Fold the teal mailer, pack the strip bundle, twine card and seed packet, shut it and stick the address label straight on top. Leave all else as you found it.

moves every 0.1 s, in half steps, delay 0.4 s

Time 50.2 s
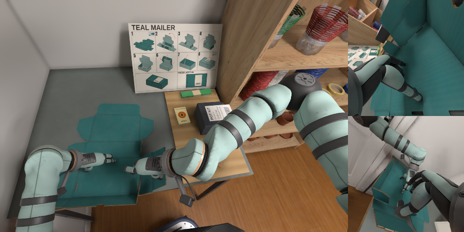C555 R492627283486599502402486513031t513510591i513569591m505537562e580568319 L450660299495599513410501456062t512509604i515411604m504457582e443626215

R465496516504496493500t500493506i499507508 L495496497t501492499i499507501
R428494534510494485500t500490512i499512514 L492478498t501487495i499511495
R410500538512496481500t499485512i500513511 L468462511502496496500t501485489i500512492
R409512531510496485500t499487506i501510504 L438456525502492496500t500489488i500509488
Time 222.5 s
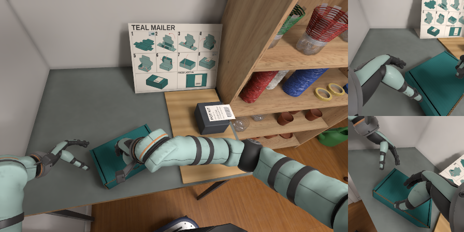C555 R476629293481595477444509583048t513509605i518570605m503570605e567611295 L444638299570571508536475410081t512509604i518412604m504412605e439621205

R475498492 L475496492 B497487500
R472496493 L472496493 B496486500
R474496494 L474498494 B496485500
R475496492 L476496495 B496485500
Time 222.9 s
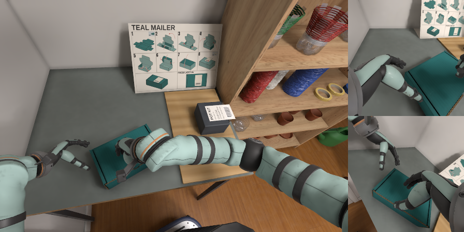C555 R476629293481595476444509583048t513509605i518570605m503570605e568610295 L444638299570571508536475410081t512509604i518412604m504412605e442620206

R477496493 L474494494 B496485500
R477496493 L474496494 B496486500
R476496495 L477498493 B496487500
R478498494 L478498494 B497489500
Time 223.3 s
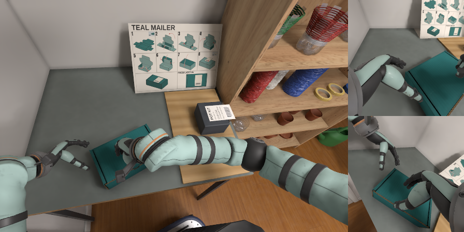C555 R476629293481595477444509583049t513509605i518570605m503570605e568608295 L444638299570571508536475410081t512509604i518412604m504412605e446619207

R483498494 L483496494 B498490500
R485496495 L487496496 B498492500
R490496497 L490496497 B498494500
R496496498 L495496497 B499496500
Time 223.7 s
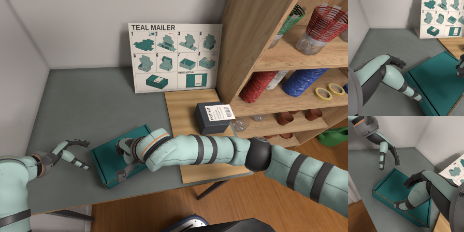C555 R476629293481595476444509583049t513509605i518570605m503570605e569606294 L444638300570571508536475410081t512509604i518412604m504412605e450617208

R499496497 Le505502507 B499497500
L501496498
hold
hold
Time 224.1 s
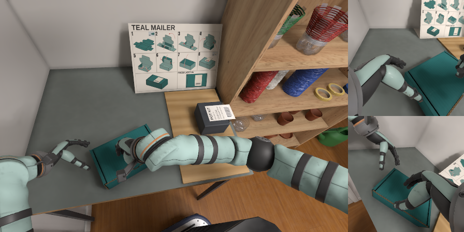C555 R476629293481595476444509583048t513509605i518570605m503570605e570604294 L444638300570571508536475410081t512509604i518412604m504412605e453615209

hold
R503496499e502474523
Re502438550
Re501414556
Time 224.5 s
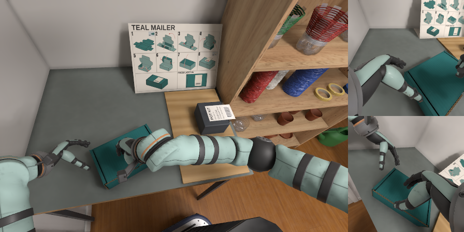C555 R477629293481595477444509583048t513509605i518570605m503570605e570604294 L445638299570571508536475410081t512509604i518412604m504412605e454616210

R503496499e496402549
Re490396538
Re486396524
R504494500e481394511
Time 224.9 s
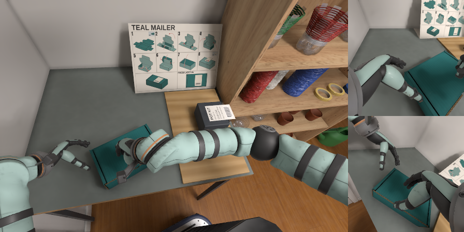C555 R476629293481595477444509583049t513509605i518570605m503570605e571598299 L445638299570571508536475410081t512509604i518412604m504412605e454616210

Re477396497
R504494502e478416489
Re487460491
hold
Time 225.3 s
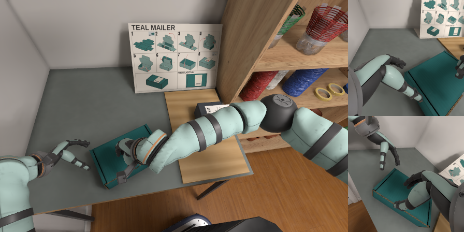C555 R476629293481595477444509583049t513509605i518570605m503570605e569576307 L444638300570571508536475410081t512509604i518412604m504412605e454616210

hold
R504476500t500501500i500498500m500498500 L499476497
R510462503498502499500t500505500i500495500m500495500 L496460494501502503500
R540474518491518500500 L495462487508510511500
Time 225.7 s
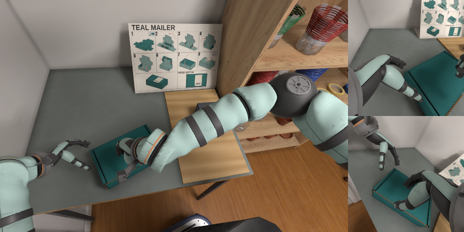C555 R477629293481595477444509583049t513509605i518570605m503570605e565559307 L444638299570571508536475410081t512509604i518412604m504412605e454616210

R574496534485534499500t500505500i500495500m500495500 L495472479515518519500
R588502543482540500500t500504500i500496500m500496500e562486537 L495480479518522522500
R591502545482542500500t500507499i500495500e566480533 L495484479518522522500
R592498543480542499500t500501500i500499500e570482530 L493486479518522522500
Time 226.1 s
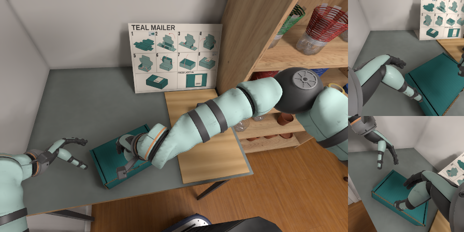C555 R478624294481595476447511584043t513511605i518567605m503567605e566556307 L443633299569572508535477409081t512509604i518412604m504412605e452614209

R592494543480542499500t500507499i500496499m500497499 L494486477518522522500
R591494542481544497500t500499500i500501500m500499500 L494490477516522521500
R590492544479544497500 L493488479517524524500
R591492545480542499500 L494490477517522524500
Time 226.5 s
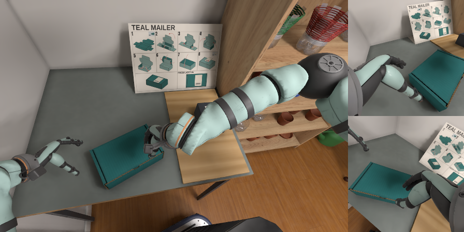C555 R497624304471591471474522594032t513517604i518561605m503563605e579552315 L441629294557582509522495403081t512509604i518412604m504412605e452614205

R592492543480542499500m500501500 L495492478518522522500
R592494543481542497500 L495492478518522522500e506512492
R591494542481542497500 L494492477515522523500e508510493
R591492542480542499500 L494492477515524523500
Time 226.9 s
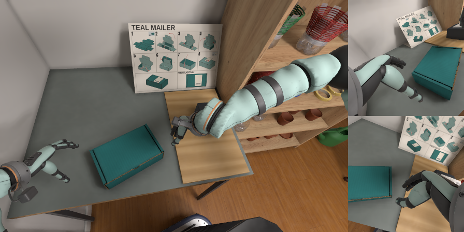C555 R516623313461587468505537593031t513518604i518561605m503562605e596548320 L438628289543589511505511401081t512509604i518412604m504412605e452615202

R591492542480542499500 L494492477518524522500
R592496543480542499500 L494494477518522522500
R591498542480542499500 L494492477518522522500
R589504542481542497500 L492492476518522522500
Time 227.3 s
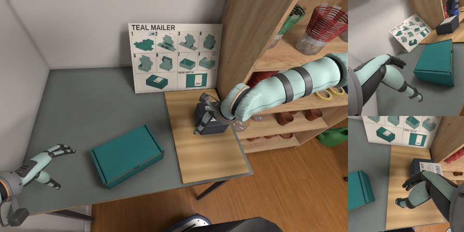C555 R535621323451582470533549580033t513517604i518562605m503562605e614546321 L436627285529594518485523404081t512509604i518412604m504412605e454618198

R587514541481542497500 L491494478518522522500
R585520540480540499500 L491494478517522524500
R585524540482540500500 L493494479516520521500
R583526539483540498500 L498494486509512513500
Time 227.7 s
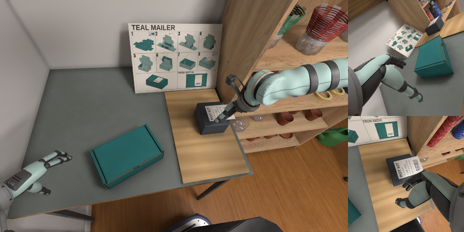C555 R554621333442578475556560557033t513517604i518562605m503562605e632544318 L434626280517595527464532412081t512509604i518412604m504412605e455619195

R578526536483536498500 L501496494
R549514522489522499500
hold
R501498498
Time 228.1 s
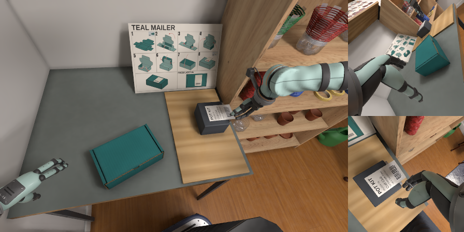C555 R573626342436575484570566528033t513517604i518562605m503562605e644545314 L432625276506592538445535424081t512509604i518412604m504412605e456620192

hold
hold
hold
hold
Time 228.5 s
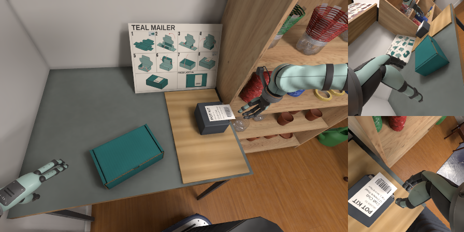C555 R581629347434574488573567513033t513517604i518562605m503562605e648547312 L432625276505593537445534424081t512509604i518412604m504412605e456620191

hold
R499498497
hold
hold
hold
